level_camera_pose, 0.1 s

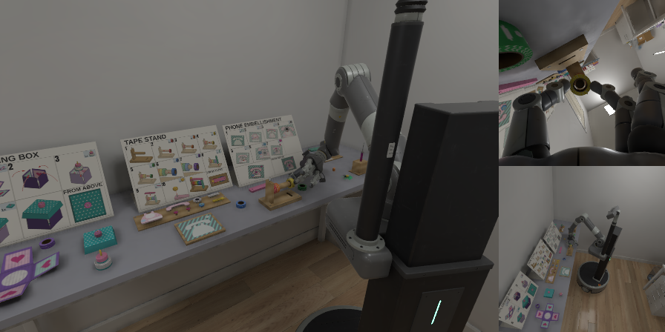R 183 508 1026, -70 30 -65, 46 -51 -73, 35, tips 0 -33 176, 30 95 176, 0 25 178, -30 95 177. Base. Camera 583, 0 39 92, 100 1 0
R546627506430530435546449427035t500500500i500500500m500500500r500500500 B500500500

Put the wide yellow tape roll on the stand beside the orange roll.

R545627505430530435546450427020t500507499m500490498
